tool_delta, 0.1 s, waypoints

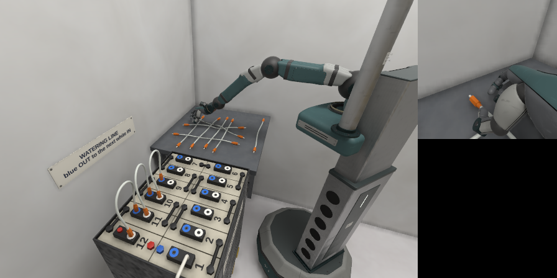R -119 598 1151, -61 76 -21, -32 1 95, 18, tips 16 23 107, 17 70 107, 7 43 75. Base. Camera 1479, 0 54 84, 100 1 0

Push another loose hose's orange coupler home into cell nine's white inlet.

R498501505499503501499t500500500m500500500 B500500500
